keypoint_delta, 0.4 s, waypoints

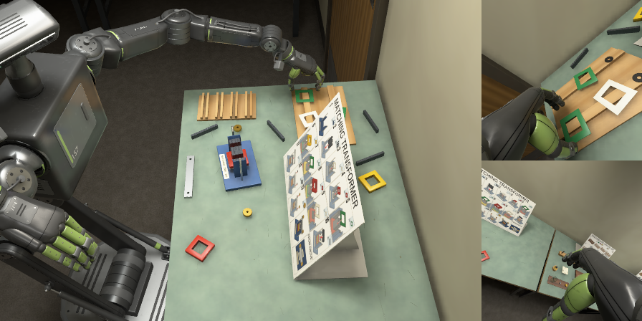R -353 734 443, 0 100 0, 98 0 -19, 96, tips 15 -12 123, 21 106 124, 4 106 125, -13 107 122, -28 104 102. L 141 1173 1291, 2 100 0, -100 2 0, 70, tips 15 -4 125, 24 -90 126, 7 -89 126, -10 -40 66, -22 -39 59. Base. Camera 1234, -5 77 64, 100 6 0

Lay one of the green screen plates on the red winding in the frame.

R500500500t500500500i500500500 L500536499496499501505499500t500500500i500499500m500500500r500500500l500500500 B500500500
